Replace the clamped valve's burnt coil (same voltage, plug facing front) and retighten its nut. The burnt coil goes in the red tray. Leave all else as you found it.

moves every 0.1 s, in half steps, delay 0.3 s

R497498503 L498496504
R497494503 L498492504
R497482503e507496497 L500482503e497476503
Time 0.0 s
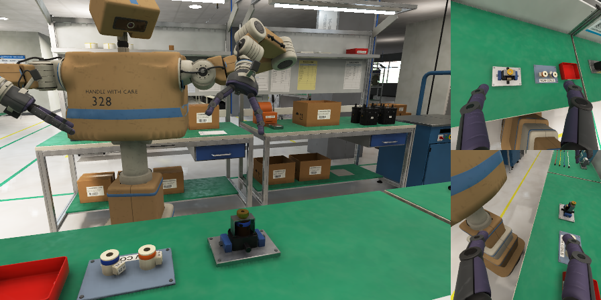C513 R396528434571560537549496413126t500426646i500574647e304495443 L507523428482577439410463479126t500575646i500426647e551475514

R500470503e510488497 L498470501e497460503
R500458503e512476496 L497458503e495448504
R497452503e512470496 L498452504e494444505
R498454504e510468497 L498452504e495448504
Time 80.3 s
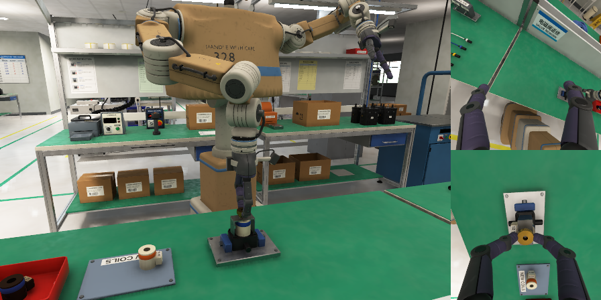C513 R510574406500600500512500401023t500479645i500519645e463487422 L627488485510577437427463443126t500575646i500426647e627435583

R498496501502392499500
R498496501502390499500i500503500
R498498501500388500500t500499500i500503500
R497498503500388500500i500503501
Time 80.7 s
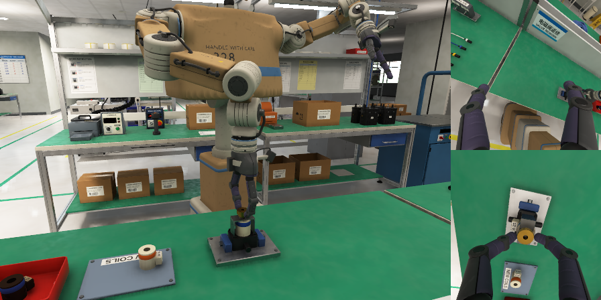C513 R510574406500600500550500413030t500475645i500522646e464483421 L627488485510577437427463443126t500575646i500426647e627435583

R496496501500390500500t500498501i500502501
R496496501500390500500
R497498503500390500500i500501500
R497498503500392500500
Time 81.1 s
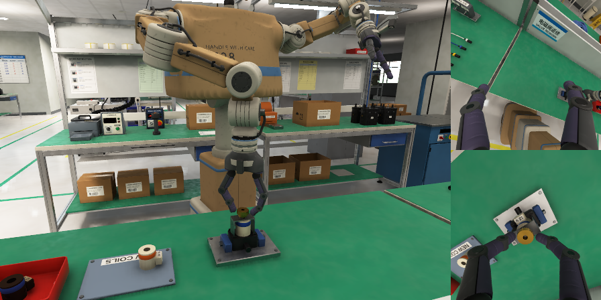C513 R510574406500600500598500478034t500474645i500525646e465479420 L627488485510577437427463443126t500575646i500426647e627435583

R498496501500388500500e513474500
R497496500502388499500
R497498500500388500500
R497498503500390500500
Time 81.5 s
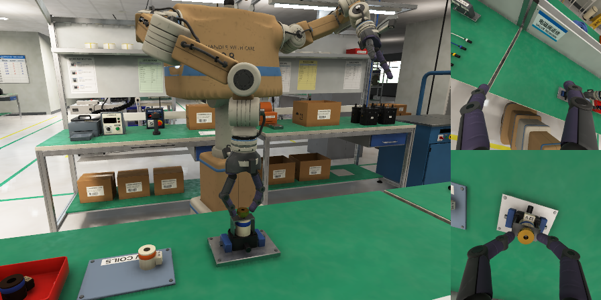C513 R510574406500600500582500557037t500472646i500527647e466475419 L627488485510577437427463443126t500575646i500426647e627435583

R497496503500392500500
R497498503500388500500
R496498501500390500500e507496502
R497496500500390500500
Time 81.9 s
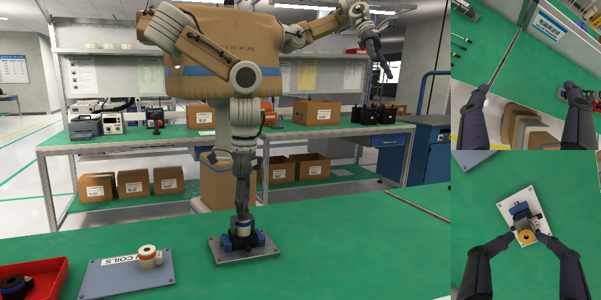C513 R510574406500600500514500599038t500472646i500527647e469470419 L627488485510577437427463443126t500575646i500426647e627435583

R496498501500392500500e504502502
R498498501500392500500e500508503
R497498503500392500500e501506502
R496496501500390500500e501498502
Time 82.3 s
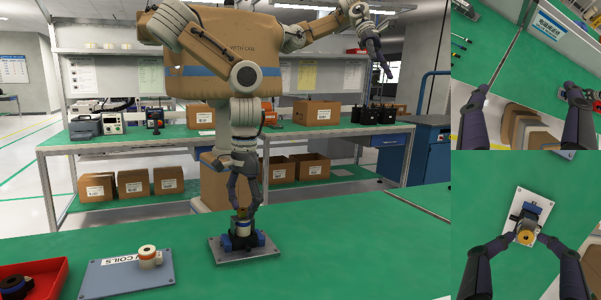C513 R510574406500600500435500576038t500472646i500527647e470467419 L627488485510577437427463443126t500575646i500426647e627435583

R497496500502390499500e503504500
R498498501502388499500
R497498503500388500500e503498503
R496498501499390498500t500505500i500495500e500502500
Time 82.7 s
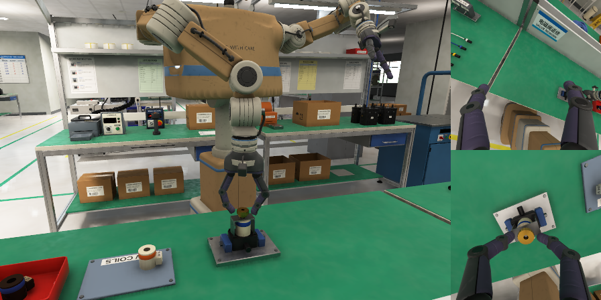C513 R510574406499600500400499505038t500472646i500527647e470468419 L627488485510577437427463443126t500575646i500426647e627435583

R496500501500390500500
R497498500500416500500t500505500i500495500
R498498501500460500500t500504500i500495500
Rt500509497i500488496
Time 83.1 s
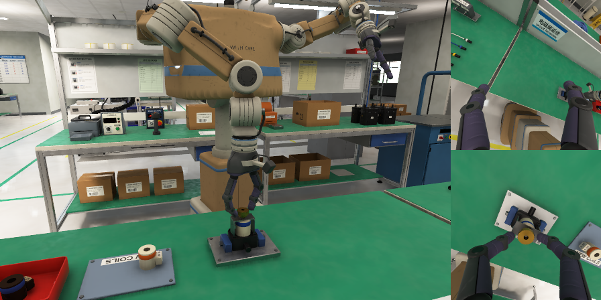C513 R510574406500600500430500429036t500473646i500526647e470468419 L627488485510577437427463443126t500575646i500426647e627435583

Rt500518493i500475490
Rt500522490i500469485
R496496501t500519492i500472487
R496496501500508500500t500519492i500473488
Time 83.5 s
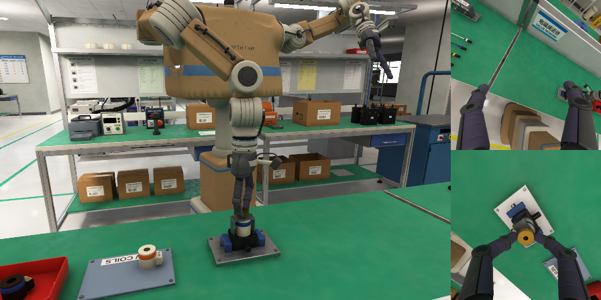C513 R510574406500600500462500408025t500479646i500521647e472466420 L627488485510577437427463443126t500575646i500426647e627435583

R496496501500544500500t500518493i500474489
R496496501500584500500i500475489
R496498501499604498500
R497496503499612498500t500517494i500476490
